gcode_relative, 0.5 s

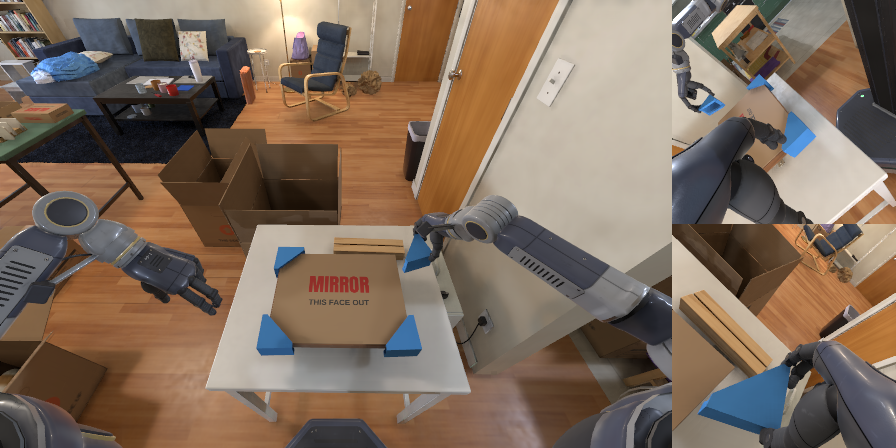R 541 -243 181, -1 0 -100, 99 16 -1, 62, tips 15 8 124, 24 95 125, 6 75 124, -10 43 56, -22 42 51. L 351 297 237, 0 -1 -100, 18 98 -1, 92, tips 15 6 125, 23 -100 126, 7 -101 125, -10 -40 66, -21 -39 59. Base. Head 0 46. Camera 114 1 707, 70 0 -72, 0 -100 0

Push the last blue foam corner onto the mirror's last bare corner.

T1 G91 G1 X40.3 Y19.8 Z-0.5 A-0.2 B0.0 C33.1 S47.2
T1 M100 (thumb) -0.5 1.6 0.0
T1 M100 (index) 0.1 -2.4 -1.1
T2 G91 G1 X0.4 Y1.6 Z0.6 A0.0 B0.0 C0.0 S91.6
